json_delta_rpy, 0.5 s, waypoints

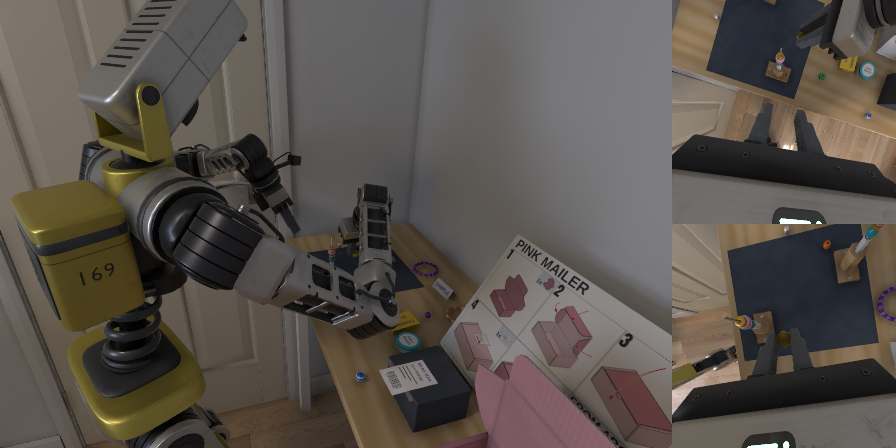R 522 -17 126, 20 43 -88, 91 -41 1, 19. L 376 59 222, 39 -15 -91, -36 -93 0, 31. Base. Camera -157 -646 648, 63 65 -44, 72 -69 0

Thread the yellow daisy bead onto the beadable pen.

{"right": {"position": {"x": -52.4, "y": -10.5, "z": 64.2}, "rotation": {"roll": -0.2, "pitch": 0.2, "yaw": 8.0}, "grip": 0.00}, "left": {"position": {"x": 0.0, "y": 0.0, "z": 0.3}}}
